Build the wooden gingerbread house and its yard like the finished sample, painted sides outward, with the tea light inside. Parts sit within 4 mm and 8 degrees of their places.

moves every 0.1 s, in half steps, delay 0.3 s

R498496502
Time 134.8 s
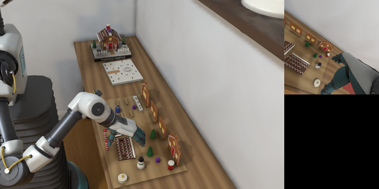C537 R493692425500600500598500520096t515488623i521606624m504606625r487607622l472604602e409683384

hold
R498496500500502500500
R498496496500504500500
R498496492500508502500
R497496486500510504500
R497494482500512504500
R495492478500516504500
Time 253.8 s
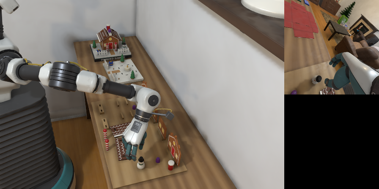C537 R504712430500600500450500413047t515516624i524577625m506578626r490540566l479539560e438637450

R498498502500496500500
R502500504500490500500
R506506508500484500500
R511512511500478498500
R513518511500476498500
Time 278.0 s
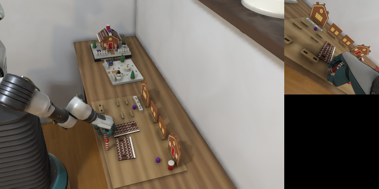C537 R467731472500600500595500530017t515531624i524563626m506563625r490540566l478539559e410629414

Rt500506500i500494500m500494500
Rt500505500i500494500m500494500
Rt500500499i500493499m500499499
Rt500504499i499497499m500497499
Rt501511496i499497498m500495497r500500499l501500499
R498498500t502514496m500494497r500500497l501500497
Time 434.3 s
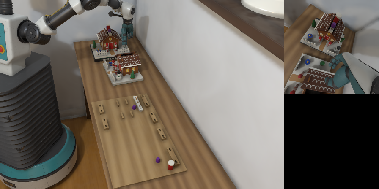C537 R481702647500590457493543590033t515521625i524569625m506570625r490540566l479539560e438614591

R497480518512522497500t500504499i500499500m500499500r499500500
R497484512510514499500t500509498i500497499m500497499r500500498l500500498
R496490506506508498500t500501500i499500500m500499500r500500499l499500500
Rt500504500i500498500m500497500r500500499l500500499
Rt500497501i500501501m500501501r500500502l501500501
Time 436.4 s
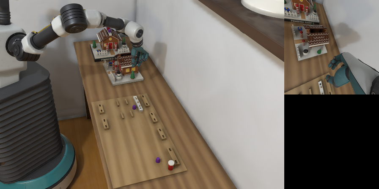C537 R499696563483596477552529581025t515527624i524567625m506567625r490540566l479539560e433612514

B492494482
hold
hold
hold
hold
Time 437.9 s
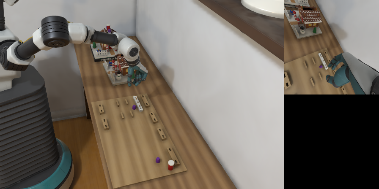C537 R497697526480596481565528571025t515527624i524567625m506567625r490540566l479539560e425612486

R509556525509530484500
R509554527509530484500
R511552527509530484500
R509550527509530484500
R509550523507528484500
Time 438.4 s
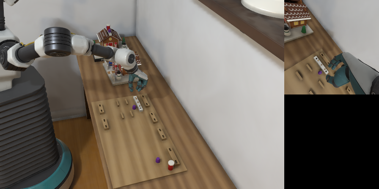C537 R500709530486599491581517556025t515527624i524567625m506567625r490540566l479539560e427621479

R507548520505524486500
R505540516505518488500
R503530512504512492500
R502518506502506494500
R500510502
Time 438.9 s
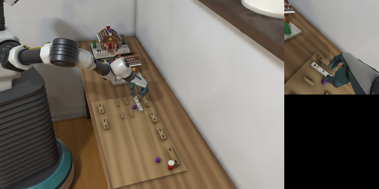C537 R503723537497600498593504536025t515527624i524567625m506567625r490540566l479539560e432630479

R498502500
hold
hold
hold
hold
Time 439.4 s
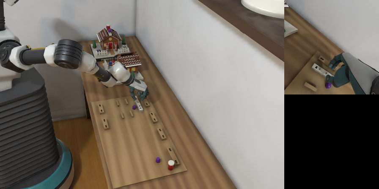C537 R504729538501600500595499531025t515527624i524567625m506567625r490540566l479539560e435633482

hold
R498494500
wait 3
R498500500
R498504500
R498514500500502500500
R498520502m500499500
R496522502t500505499i500498499m500497499r500500499l500500499
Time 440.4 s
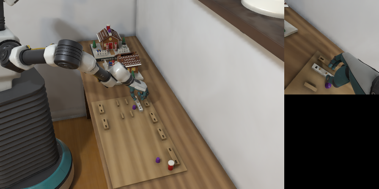C537 R505729538501600500595499531025t515527624i524567625m506567625r490540566l479539560e435633482

R496522500t499500500i501500500m500499500r500501500l500500499
R498514500t500504499i500498500m500498499r500500499
R498506500t501508498i499496499m500496498r500500497l500500498
R496500500t501513497i499493499m500494498r500500497l501500497
Rt501510498r500500497
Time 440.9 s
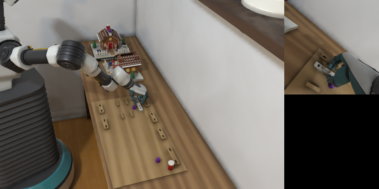C537 R505735538501600500595500530021t515529624i524566625m506565625r490540566l479539559e437635484

Rt500504499i500497499m500497499r500500497l501501498
R498498500t500505499i499496499l500500498
Rt500507498i499495499m499495499r500500497l500500498
Rt500508498l500500498
Rt501510497i500494498m500494498r500501497l500501498
Rm500494498l500501498
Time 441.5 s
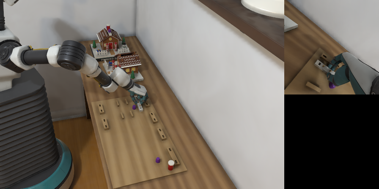C537 R505735538501600500595499530013t516534623i523563625m507562624r490540561l479540555e437636485

hold
Rr499501499l500501499
hold
R496494500
R496486500r500501499l500501499
R496472500t500507498i499496499m500496499
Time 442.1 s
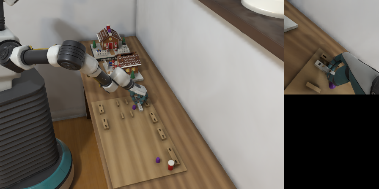C537 R505735538501600500595499530012t516534623i524562625m506561624r490541557l478541552e437636485

R496458498500502500500t500501500i500499500m500499500r500501501l501500501
R496446496500508500500t500500501r500500502l501499502
R493442490500514500500t500502500i500499500m500498499
R491444483500522500500t500504499i499498500m500497499
R489454479500530500500t499499502i500500502m500498502r500498508l500498507
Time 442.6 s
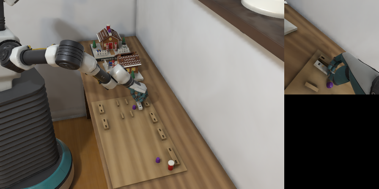C537 R505730538501600500596499529006t516539622i523559624m506559624r490542557l478542552e436634483

R491472483500524500500i501499501
R494488494t499499502i501497501m500497501
Rt500504500i500495500m500495500
R498496500t500501500i500499500m500499500
R498502502t500484500i500514500m500516500
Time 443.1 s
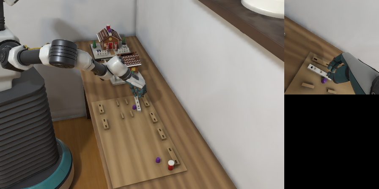C537 R503720534501600500599499511004t515538624i524558625m506557626r490540565l478539559e431630477

R498510506500498500500
R499518510
R499524512500498500500i500504500
R499526512500496500500
R500524508t500499500
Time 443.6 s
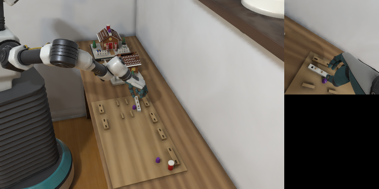C537 R503722535500600500599500512027t515526625i524568626m506568625r490540566l478539560e432630478

R500516504
R498508502
hold
R496498500
hold
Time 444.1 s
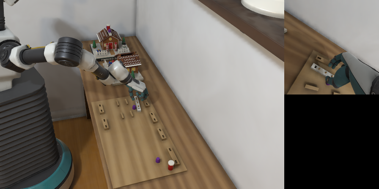C537 R504728537500600500599500514032t515524624i524570626m506570625r490540566l478539560e435631483

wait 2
R498500502
R498506502500498500500
R498514502500496500500
R498520502500496500500t500505500i500495500m500495500
R498522502t500505499i499497499m500498499
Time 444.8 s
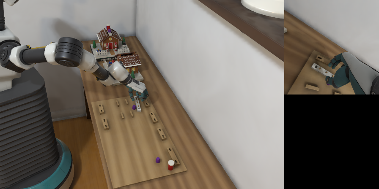C537 R503729537500600500599500514032t515523624i524570626m506570625r490540566l478539560e435632484

R498520502500498500500t500504500i500496500m500496500
R498514500t500504499i500497499m500498499
R498508500t500501500i500499500m500498500
Rt500504499i500498499m500498499
Rt500498500i500501500m500501500
